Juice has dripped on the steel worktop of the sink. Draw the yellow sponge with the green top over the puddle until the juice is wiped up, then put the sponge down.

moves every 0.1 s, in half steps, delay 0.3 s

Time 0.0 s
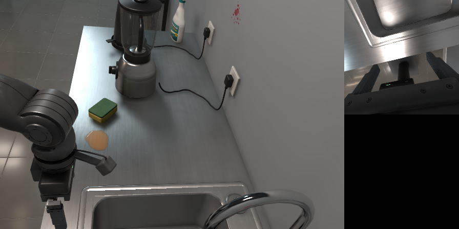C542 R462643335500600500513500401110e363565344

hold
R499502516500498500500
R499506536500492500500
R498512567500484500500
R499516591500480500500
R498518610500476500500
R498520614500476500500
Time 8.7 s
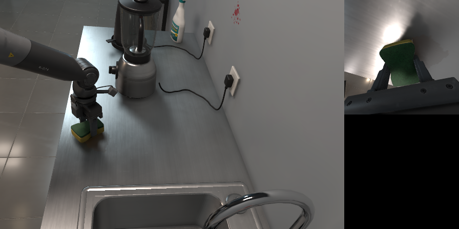C542 R450686433500600500573499432053e385578373

R527492559500478500500
R517494542500484500500
R510496523
hold
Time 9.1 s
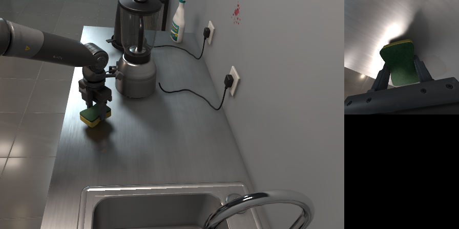C542 R456682447500600500582500443053e392584380

hold
R499500498502500499500
hold
hold
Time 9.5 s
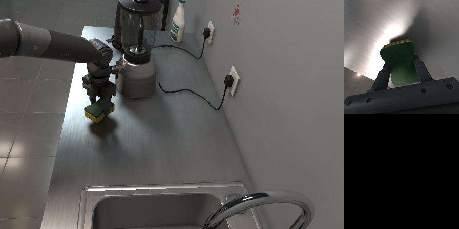C542 R457682450499600500584500446053e393586381

hold
R508510517500494500500
R514520532500490500500
R514530532500490500500
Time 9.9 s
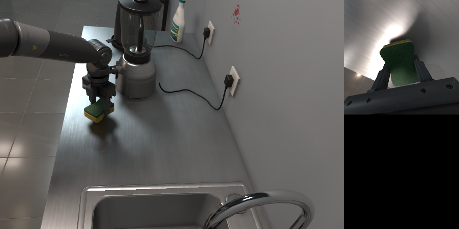C542 R457682450500600500584500446053e393585381

R509526518
R503520508
hold
hold
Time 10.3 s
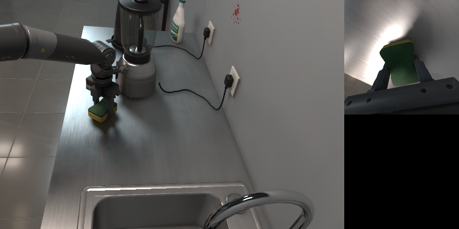C542 R459687455500600500587500451053e397590385

hold
R500502500500500500529
hold
hold
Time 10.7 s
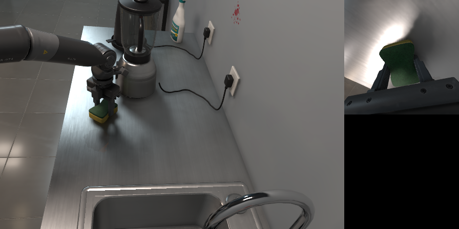C542 R459688455500600500587500451053e397590385

hold
hold
hold
hold
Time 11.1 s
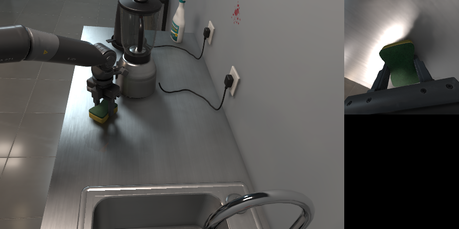C542 R459688455500600500587500451053e397590385

hold
hold
R500498500
R500486500500500500528
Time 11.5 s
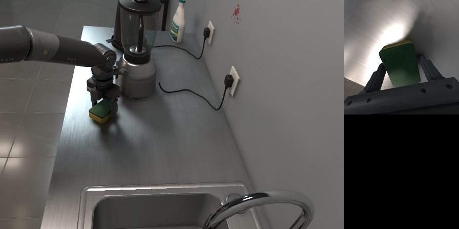C542 R459688455500600500587500451082e397591385

R500464500
R496438498
R490416493
R482408486
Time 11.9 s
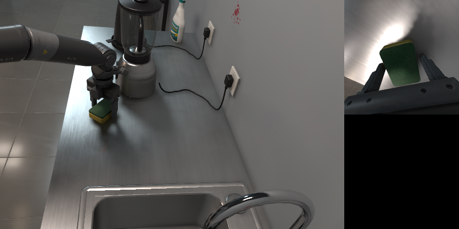C542 R459685455500600500587500451082e397590385

R476410478
R476426478
R482446483
R490470490
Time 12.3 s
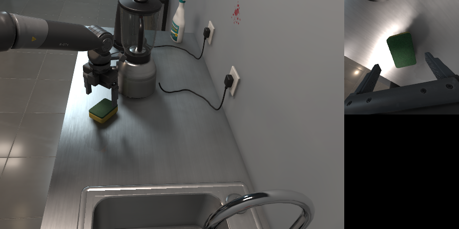C542 R456668453500600501587500451110e390583381

hold
hold
hold
hold
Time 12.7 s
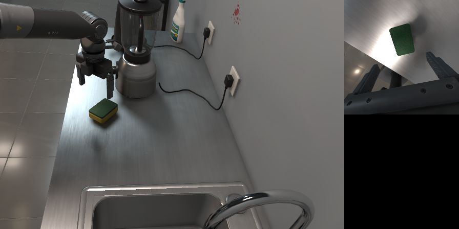C542 R454660451500600501587500451110e387580378

hold
hold
hold
hold
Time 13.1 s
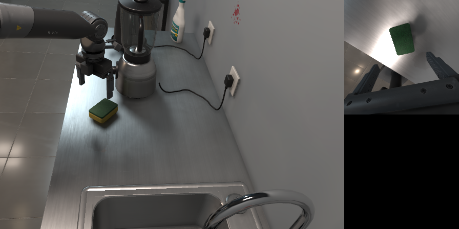C542 R454660451500600500587500451110e387580378

hold
hold
hold
hold
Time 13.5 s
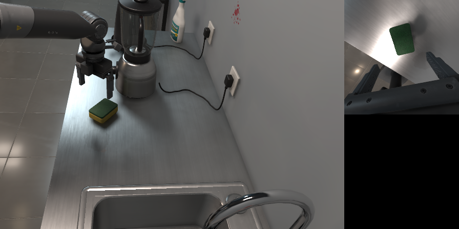C542 R454660451500600500587500451110e387580378

hold
hold
hold
hold
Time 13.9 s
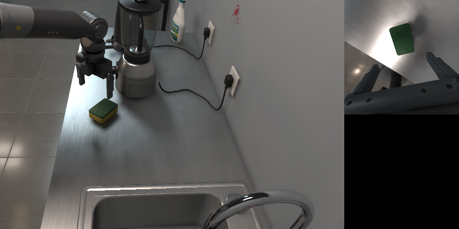C542 R454660451500600500587500451110e387580378

hold
hold
hold
hold
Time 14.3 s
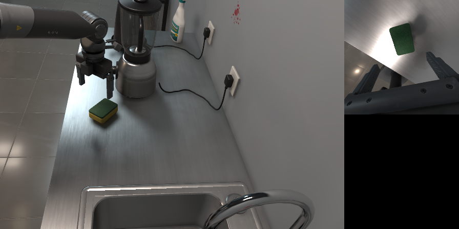C542 R454660451500600500587500451110e387580378

done
